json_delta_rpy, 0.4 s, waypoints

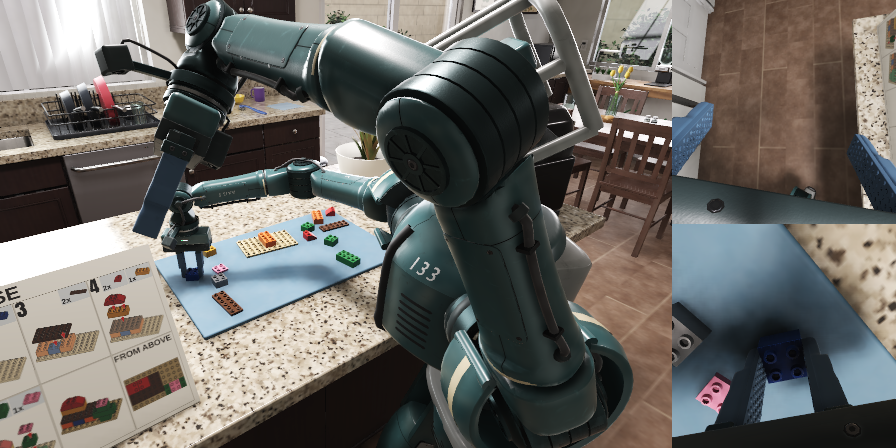R 536 -466 30, 0 1 -100, 100 -3 0, 30. L 433 96 451, 39 49 -78, 28 -87 -41, 110. Base. Camera 300 500 646, -13 -88 -46, -99 14 1

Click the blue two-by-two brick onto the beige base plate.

{"right": {"position": {"x": -13.7, "y": -12.0, "z": 19.0}, "rotation": {"roll": 0.0, "pitch": 0.0, "yaw": -5.5}, "grip": 0.00}}
